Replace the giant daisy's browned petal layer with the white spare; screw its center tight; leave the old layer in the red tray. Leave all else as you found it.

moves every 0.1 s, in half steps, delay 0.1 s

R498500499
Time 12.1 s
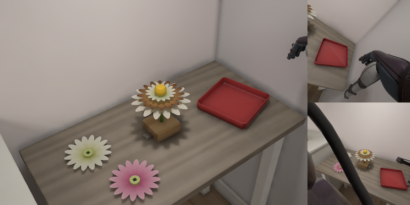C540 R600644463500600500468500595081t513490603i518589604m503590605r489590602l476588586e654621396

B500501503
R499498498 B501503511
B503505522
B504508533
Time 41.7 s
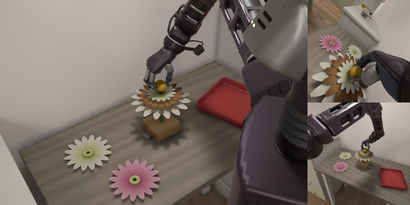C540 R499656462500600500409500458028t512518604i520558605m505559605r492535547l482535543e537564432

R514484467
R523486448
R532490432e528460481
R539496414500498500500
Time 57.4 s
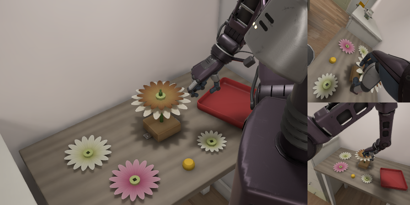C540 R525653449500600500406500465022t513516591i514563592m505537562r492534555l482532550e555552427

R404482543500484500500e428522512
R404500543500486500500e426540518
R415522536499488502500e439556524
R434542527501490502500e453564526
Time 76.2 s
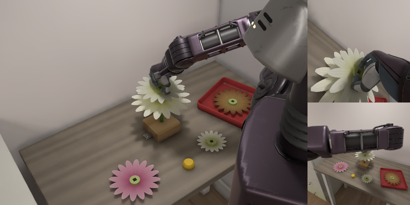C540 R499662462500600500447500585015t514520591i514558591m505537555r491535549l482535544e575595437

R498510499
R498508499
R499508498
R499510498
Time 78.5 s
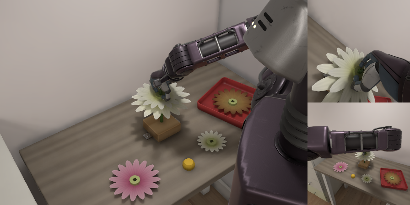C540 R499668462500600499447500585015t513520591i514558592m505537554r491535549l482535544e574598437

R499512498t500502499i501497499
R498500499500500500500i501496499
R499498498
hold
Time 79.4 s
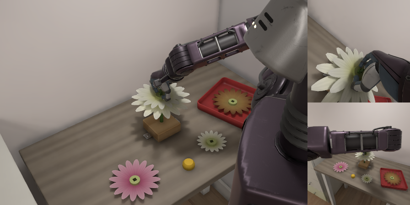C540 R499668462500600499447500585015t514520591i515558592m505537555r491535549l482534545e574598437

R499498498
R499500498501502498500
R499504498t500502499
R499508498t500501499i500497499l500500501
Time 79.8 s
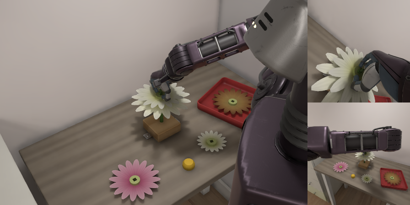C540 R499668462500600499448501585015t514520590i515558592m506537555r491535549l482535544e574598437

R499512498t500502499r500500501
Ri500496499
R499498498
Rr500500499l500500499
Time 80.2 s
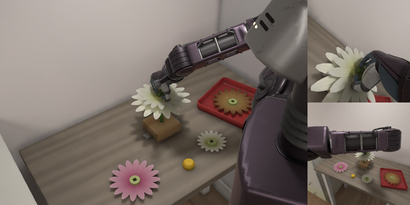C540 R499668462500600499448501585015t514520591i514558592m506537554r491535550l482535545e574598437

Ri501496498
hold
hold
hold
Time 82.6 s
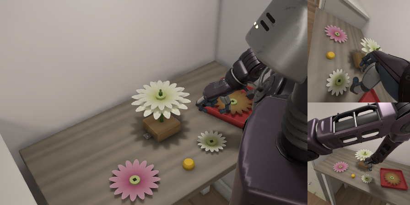C540 R538676443500600500400500509021t513516591i514563592m506537562r492534555l482533549e588574428

R497594497500462500500
R499582498500462500500
R501560498501468498500
R499540498501478498500
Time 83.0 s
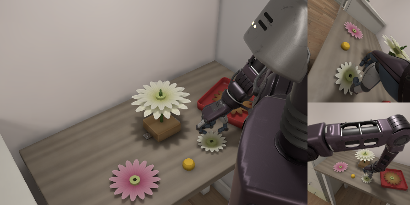C540 R538694443500600500402500482021t513516591i514563592m506537562r492534555l482533549e580589435

R499518498500488500500
hold
hold
R498510499502502501500
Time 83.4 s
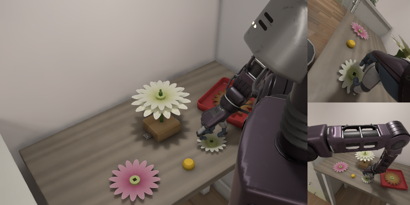C540 R538696443500600500403500477021t513516591i514563592m506537562r492534555l482533549e579591435

R498522499
R498526499
R498520499500502500500
R498512499
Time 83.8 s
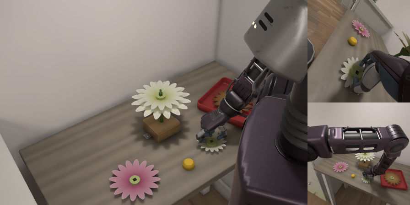C540 R537701443499600500402500478021t513516591i514563592m506537562r492534555l482533549e579596435

hold
hold
Rt501505500i501495500
R501504498501500498500
R501504496i501495500
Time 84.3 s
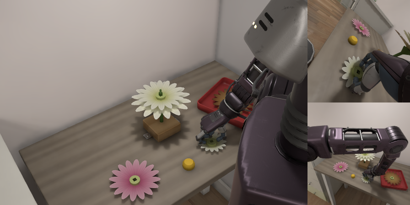C540 R537701443500600500402500479018t514518591i514560592m506537562r492534555l482533549e579596435

R499504496t500499500
Rt500500499i500498499r500500499
R501502498m500500498r500500498l500500498
Rt501503500i500498500m500500497r500500497
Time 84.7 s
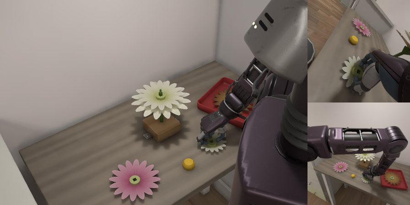C540 R537702443500600500402500479016t513518590i514558591m506537562r492534555l482533549e579596435

Ri500497500
Rm500500497r500500498l501500498
hold
hold
hold
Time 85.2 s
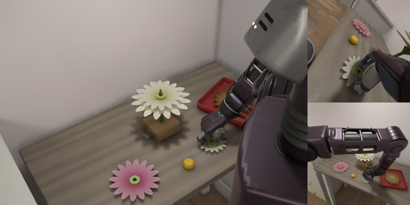C540 R538702443500600500402500479015t514520590i514558592m506537557r492534552l482533546e579596435

R499500498
R499496498
R498492499
R498486499
R499480498500498500500t500502499r500501499
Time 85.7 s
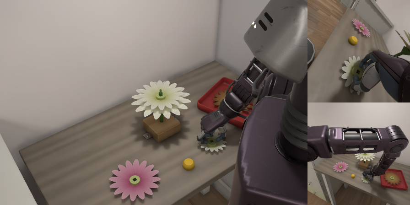C540 R537700443500600500402500478015t514519591i514557592m506537557r492534552l482533546e579595435

R499474498
R499464498500496500500
R501448498500492500500
R501432498500490500500
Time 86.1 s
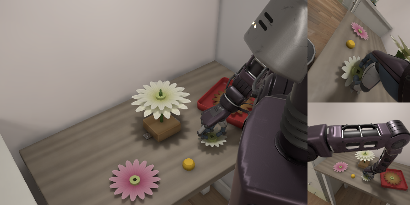C540 R538693443500600500403500475015t514520591i514558592m506537557r492535551l482533546e580588435

R499412498500490500500
R496400499500490500500
R487394502500488500500
R474396509498486499500
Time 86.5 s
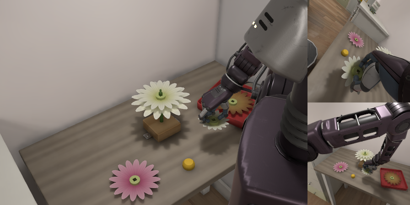C540 R537673443500600501405500468015t514520591i514558592m506537557r492535551l482533546e579570431

R455406518498484499500
R436422527500486500500
R419442537500486500500
R409462540499488502500
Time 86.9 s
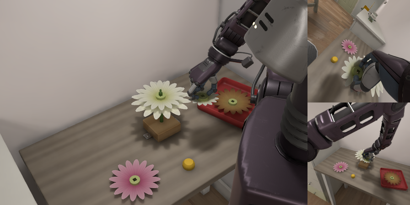C540 R525656449501600501409501458015t514520591i514558592m506537557r492535551l482533546e569560429

R402478545499488502500
R404494545500490500500
R414510538500492500500
R429520530501494502500
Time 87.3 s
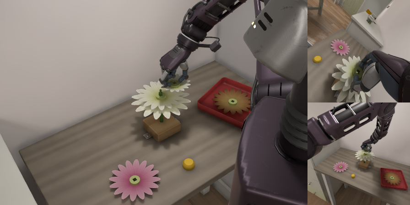C540 R505654458501600500413501450015t514520591i514558592m506537557r492535551l482533546e556566435

R455524520501496502500
R478522510501498502500
R493512502t499501499i501497498
hold
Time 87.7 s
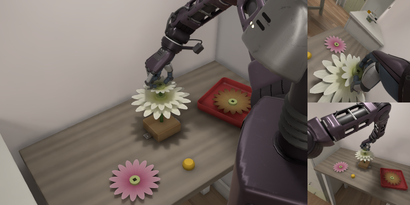C540 R498658461501600500414500448015t514520591i514558592m506537557r492535551l482533546e550572437

hold
hold
hold
hold
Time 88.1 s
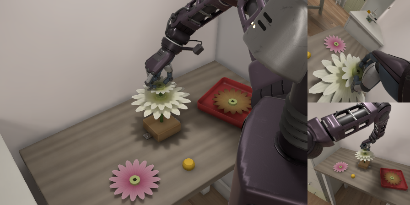C540 R498658461500600500414500449015t514520591i515557591m506537557r492535551l482533546e550572437

R502500499
hold
hold
hold
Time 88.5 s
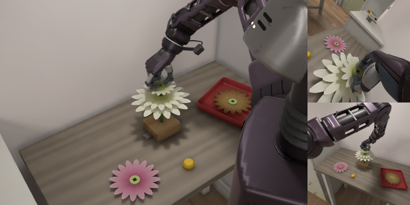C540 R499658461500600500414500449015t514520591i515557591m506537557r492535551l482533546e550573437

hold
R501498498498502499500
R500500500494506498500
R501506498
R501510498
R501510498
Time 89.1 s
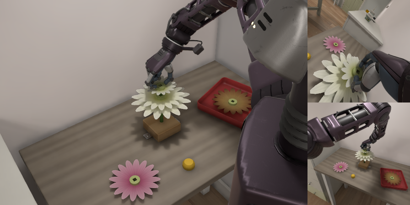C540 R499659462501600497413500451015t514520591i515557591m506537557r492535551l482533546e550574437

R501508498
R501508498
R499510498
R499510498
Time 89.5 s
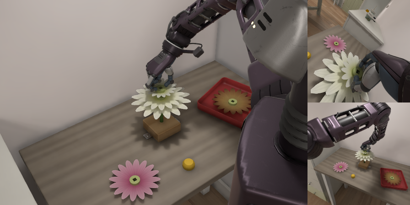C540 R499662462501600498413500451015t514520591i515557591m506537557r492535551l482533546e550576438

R501510496
R501510496
R501510496
R501510498
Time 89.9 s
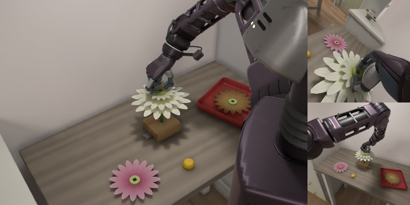C540 R499664462501600498413500451015t514520591i515557591m506537557r492535551l482533546e549577438

R499508498
hold
R501498498
hold
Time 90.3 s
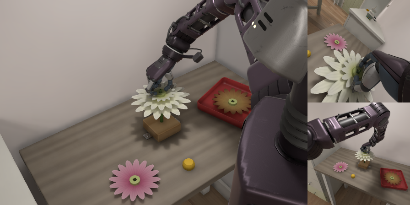C540 R499665462501600498413499451015t513520590i515557591m506537557r492535551l482533546e549578438

hold
hold
hold
hold
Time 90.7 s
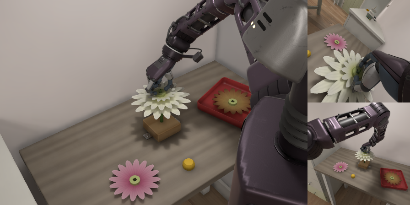C540 R499665462501600498413499451015t513520591i515557591m506537557r492535551l482533546e549578438

R501498498i500498500
R501496498t500501500i500499500
R501490498t500499500i500501500
R501482496t500496500i500503499
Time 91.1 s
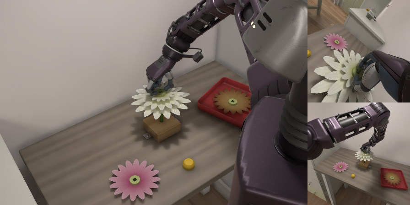C540 R499665462501600498413499451015t514520591i515557591m506537557r492535551l482533546e549577438

R499468496t499494500i499506500
R500456494t499489502i499513502m500500503r500500502l500500501
R506456485t499491502i498511503m500500504r500499503l500500502
R513464468i499507502l500500502
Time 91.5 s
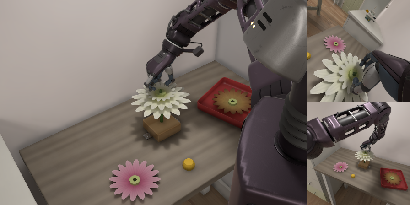C540 R499658461501600498413499451029t513511592i514567592m506537559r492535552l482533547e551571436

R527476443500502500500m500500502r500500502
R537488421r500500502l500500501
R544502404502502501500l500500501
R545514401m500500501l500500501
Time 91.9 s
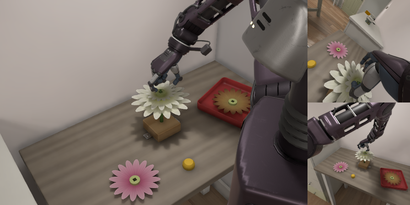C540 R505654449500600498412499452034t512507593i513571594m506537562r492534555l482533548e561562432

R545528401500502500500l500500501
R544542406
R536562417501502498500
R530576434501504498500
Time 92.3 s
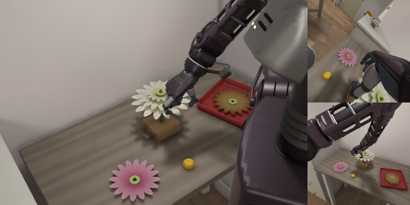C540 R515661429500600499412499453034t512507593i513571594m506537562r492534555l482533549e569564431

R519592456
R508598479500502500500
R502598494502502501500
R498586499
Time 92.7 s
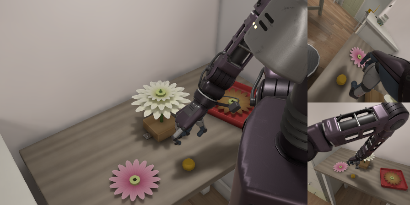C540 R518681421500600499411500455034t512507593i513571594m506537562r492534555l482533550e572583437

R499564498
R499540498
R498518499
R498506499
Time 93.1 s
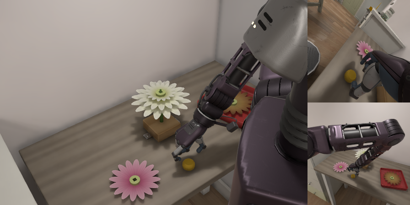C540 R518693421500600500410500456034t512507593i513571594m506537562r492534555l482533550e572593437

hold
hold
hold
Rt501499503i500503504m499500504
Rt502494508i502508509m499503518
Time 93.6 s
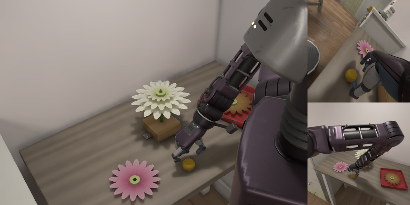C540 R518693421500600500410500456035t512507593i513573595m505536563r492534555l482533550e572593437

Rt501488511i503513510m499523536
Rt500485507i504513505m500544536
Ri505507501m501547521
Ri504503500m501531505
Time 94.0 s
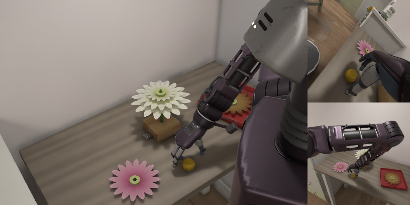C540 R518693421500600500410500456078t513492604i517588604m505576605r492534555l482533550e572593437

Rm501514500
Rt499499500
hold
Rt500502501i500498501m500499500
R501504498t500512501i500485501m500488500
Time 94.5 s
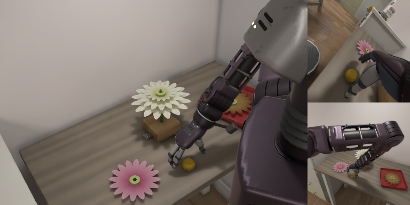C540 R518693421500600500410500456081t513490603i519589604m505590605r492534555l482533550e572593437

R501512498t500512501
R501520498t500512500i501489500m500488500
R499526498t500504500i501500500m500497500
R500524500t501521499i500491500m500489499r500500498l500500499
